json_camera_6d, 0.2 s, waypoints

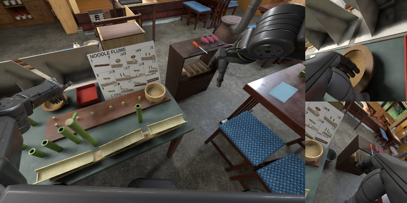R 219 -97 424, 0 61 80, 3 -79 61, 81, tips 13 -10 103, 18 89 104, 3 90 105, -11 90 102, -24 88 86. L -569 0 761, 0 60 80, 93 29 -23, 41, tips 13 -12 105, 18 -66 105, 3 -66 105, -10 -67 102, -23 -69 93. Base. Camera 630, 0 -60 -80
{"right": {"position": [0.219, -0.097, 0.424], "rotation": [-1.000, -0.023, 0.017, 0.029, -0.795, 0.606], "gripper": 0.081, "thumb": [0.013, -0.010, 0.103], "index": [0.018, 0.089, 0.104], "middle": [0.003, 0.090, 0.105], "ring": [-0.011, 0.090, 0.102], "little": [-0.024, 0.088, 0.086]}, "left": {"position": [-0.569, 0.000, 0.761], "rotation": [0.369, -0.743, 0.559, 0.930, 0.292, -0.225], "gripper": 0.041, "thumb": [0.013, -0.012, 0.105], "index": [0.018, -0.066, 0.105], "middle": [0.003, -0.066, 0.105], "ring": [-0.010, -0.067, 0.102], "little": [-0.023, -0.069, 0.093]}, "base": [0.000, 0.000, 0.000]}

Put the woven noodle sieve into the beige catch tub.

{"right": {"position": [0.219, -0.097, 0.424], "rotation": [-1.000, -0.023, 0.017, 0.029, -0.795, 0.606], "gripper": 0.081, "thumb": [0.013, -0.010, 0.103], "index": [0.018, 0.089, 0.104], "middle": [0.003, 0.090, 0.105], "ring": [-0.011, 0.090, 0.102], "little": [-0.024, 0.088, 0.086]}, "left": {"position": [-0.569, 0.004, 0.766], "rotation": [0.368, -0.743, 0.559, 0.930, 0.292, -0.224], "gripper": 0.034, "thumb": [0.013, -0.016, 0.105], "index": [0.018, -0.061, 0.105], "middle": [0.003, -0.061, 0.105], "ring": [-0.010, -0.062, 0.102], "little": [-0.023, -0.075, 0.091]}, "base": [0.000, 0.000, 0.000]}
